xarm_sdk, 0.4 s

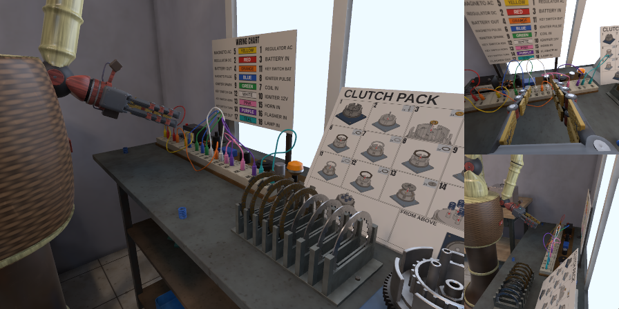R 460 24 188, 90 -16 -41, -17 -99 0, 50. Camera 104 -704 330, 59 74 -31, 77 -63 -3
arm.set_servo_cartesian([459.7, 23.5, 188.4, 179.7, -65.9, -9.5])
arm.set_gripper_position(323)

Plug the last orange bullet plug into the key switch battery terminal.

finish()
